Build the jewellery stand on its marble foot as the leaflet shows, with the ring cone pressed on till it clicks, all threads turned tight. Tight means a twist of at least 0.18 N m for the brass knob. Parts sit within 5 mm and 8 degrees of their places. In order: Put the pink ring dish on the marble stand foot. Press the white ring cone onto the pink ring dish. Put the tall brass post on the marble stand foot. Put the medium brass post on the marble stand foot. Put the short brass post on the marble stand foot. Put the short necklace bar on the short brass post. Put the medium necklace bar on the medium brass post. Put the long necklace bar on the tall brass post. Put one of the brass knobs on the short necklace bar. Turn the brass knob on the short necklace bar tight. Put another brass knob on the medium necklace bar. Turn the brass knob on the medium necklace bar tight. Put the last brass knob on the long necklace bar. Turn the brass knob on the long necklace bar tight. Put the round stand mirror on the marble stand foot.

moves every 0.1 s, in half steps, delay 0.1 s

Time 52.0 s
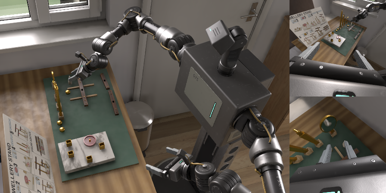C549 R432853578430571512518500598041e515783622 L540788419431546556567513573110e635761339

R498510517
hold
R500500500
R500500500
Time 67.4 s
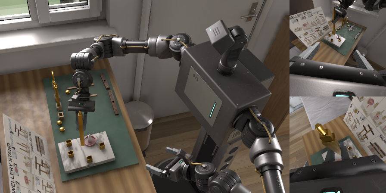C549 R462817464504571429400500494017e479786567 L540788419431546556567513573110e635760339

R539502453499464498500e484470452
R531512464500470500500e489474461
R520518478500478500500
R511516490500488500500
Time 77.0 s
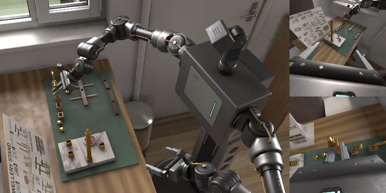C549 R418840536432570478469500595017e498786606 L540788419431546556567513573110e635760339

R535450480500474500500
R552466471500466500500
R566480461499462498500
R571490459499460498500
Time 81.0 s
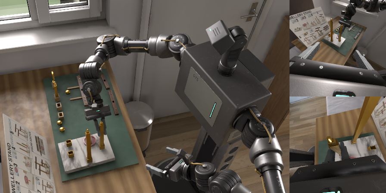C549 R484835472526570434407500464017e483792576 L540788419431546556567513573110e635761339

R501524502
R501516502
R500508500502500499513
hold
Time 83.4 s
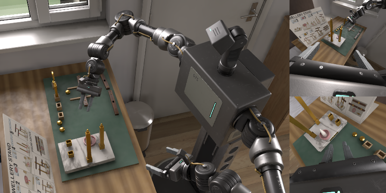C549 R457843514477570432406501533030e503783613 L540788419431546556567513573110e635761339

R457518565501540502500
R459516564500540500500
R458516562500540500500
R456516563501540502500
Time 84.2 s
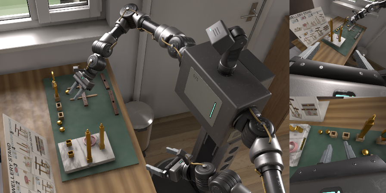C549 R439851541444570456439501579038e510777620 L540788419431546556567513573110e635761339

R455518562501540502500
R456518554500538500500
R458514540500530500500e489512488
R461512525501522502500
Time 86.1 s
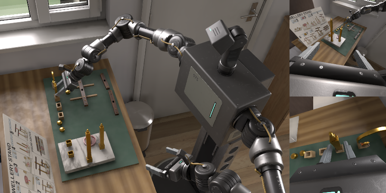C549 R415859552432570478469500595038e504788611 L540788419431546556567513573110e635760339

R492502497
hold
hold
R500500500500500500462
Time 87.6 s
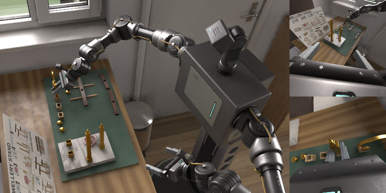C549 R413856551432570478469500595017e503789610 L540788419431546556567513573110e635760339

R507444478500486500500
R513452455500472500500
R520468435500464500500
R526478424500462500500
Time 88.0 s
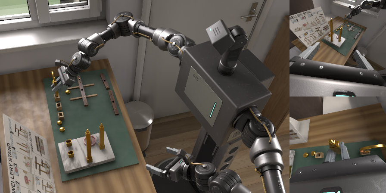C549 R415845545435570469457500590017e502784612 L540788419431546556567513573110e635760339

R529486417499462498500
R530490415497460499500
R531492412498460501500
R532494414500460500500
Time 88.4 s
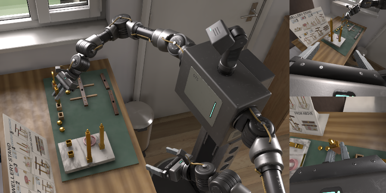C549 R421843528446570452433500575017e500785608 L540788419431546556567513573110e635760339

R530492415500460500500
R531494416499460498500
R533494415500462500500
R533492415500462500500
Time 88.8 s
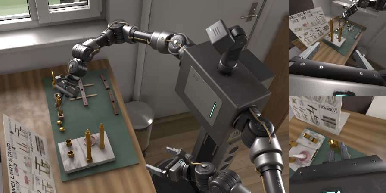C549 R427841510462570439415500552017e495788601 L540788419431546556567513573110e635760339

R532492418500462500500
R533494420500460500500
R533494420500460500500
R533492420500462500500
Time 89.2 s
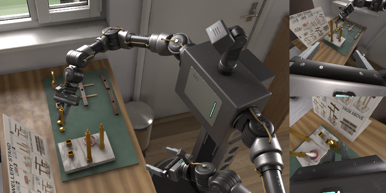C549 R434840492481569431403500526017e488790589 L540788419431546556567513573110e635760339

R533492420500460500500
R534494422500460500500
R532494423500462500500
R533496424500462500500
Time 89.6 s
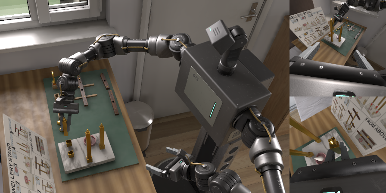C549 R441839476502569428400500498017e482789574 L540788419431546556567513573110e635760339

R532498427500462500500
R528504433502464499500
R522512448502470499500
R516518465500478500500
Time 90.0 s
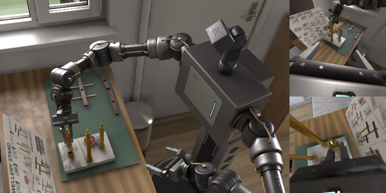C549 R448839461521569431404500471017e477786555 L540788419431546556567513573110e635760339

R507518483
R503514496500496500500
hold
R501502502
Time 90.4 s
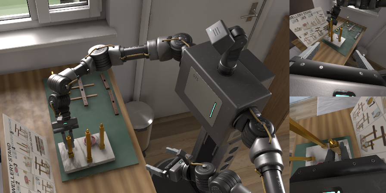C549 R449843458526569433407500464017e476784546 L540788419431546556567513573110e635760339

hold
hold
hold
hold
R500504500
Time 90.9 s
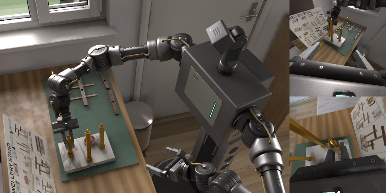C549 R449843458526569433407500464017e476785546 L540788419431546556567513573110e635760339

R500508500501500502500
R502510499
R500508500
R500508500
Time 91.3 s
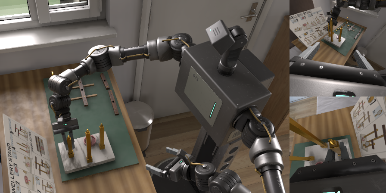C549 R449844458526570433407500464017e476785546 L540788419431546556567513573110e635760339

R500510500
R500508500
R500504500
hold
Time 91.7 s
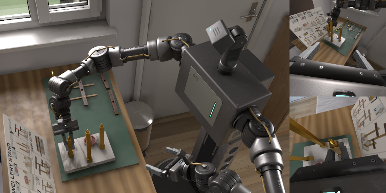C549 R449846458526570433407500464017e476786545 L540788419431546556567513573110e635760339

hold
R500510500
R500522500
R500528500
R500526500
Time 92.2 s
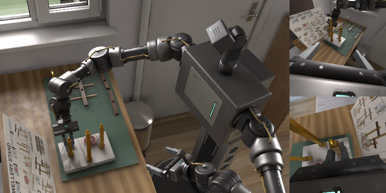C549 R449849458526570433407500464017e477787545 L540788419431546556567513573110e635760339

R500518500
R500508500500500500513
R500502500
hold
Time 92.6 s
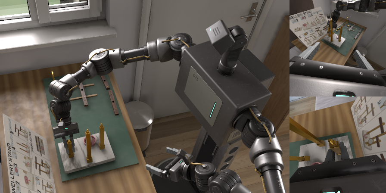C549 R449852458526570433407500464017e477788544 L540788419431546556567513573110e635760339

hold
hold
hold
hold
hold
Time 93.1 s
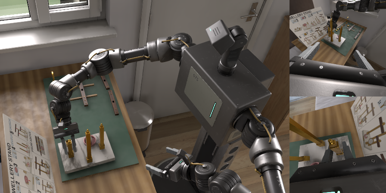C549 R449853458526570433407500464030e477789544 L540788419431546556567513573110e635760339

R495496512
R491492525
R485486541
R483484554500502500500
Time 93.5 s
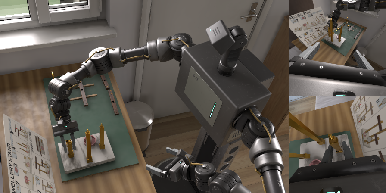C549 R448852461526570433407500464030e477788545 L540788419431546556567513573110e635760339

R484486569502520499500
R490492580504538500500
R498498587505552502500
R505498583504558500500
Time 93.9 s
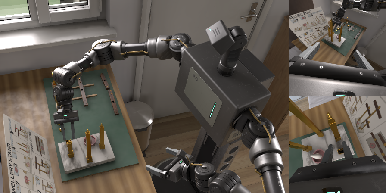C549 R445849476513572432402500482030e479789563 L540788418431546556567513573110e635760339

R510500580506560499500
R513502577506558499500
R516506578505558497500
R516506579505558497500
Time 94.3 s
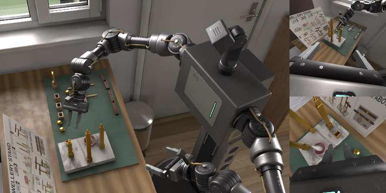C549 R447850493484575436403500525030e489793588 L540788419431546556567513573110e635760339

R517506584505558497500
R517506586505558497500
R517506586504560495500
R519506585504560495500
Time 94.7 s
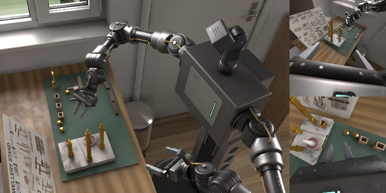C549 R450851511461578451423501563030e497790603 L540788419431546556567513573110e635760339

R520508586506558495500
R521508588505558493500
R521506588503560494500
R521508588503560494500
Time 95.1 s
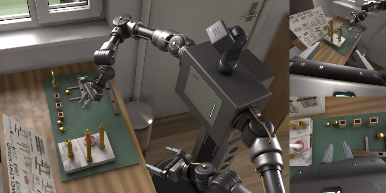C549 R455852529447581473456501590030e501786610 L540788419431546556567513573110e635760339

R523508587503560492500
R522506586503560492500e482488487
R522506581501556493500e480480483
R521506575501554493500e474472484
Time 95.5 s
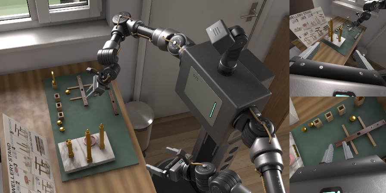C549 R459853547445583497498502600030e501783610 L540788419431546556567513573110e635760339

R522508572501550493500e473456483
R521506570501548493500e474442484
R522504572500548491510e481442490
R523504578500554491500e487450498
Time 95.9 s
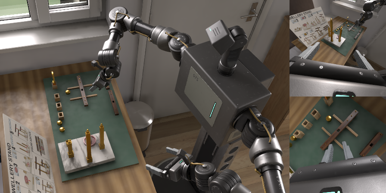C549 R464854562451586515533502594030e496774608 L540788419431546556567513573110e635760339

R528506585498558492500e500458504
R530506588496560493500e513468516
R532508587496560493500e522482525
R530510584496560493500e526490529
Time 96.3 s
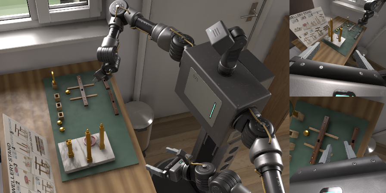C549 R470856580465588530568502573040e497765610 L540788419431546556567513573110e635761339

R526512577497556495500
R520522560498544496500
R513526538498532496500
R506522520499518498500
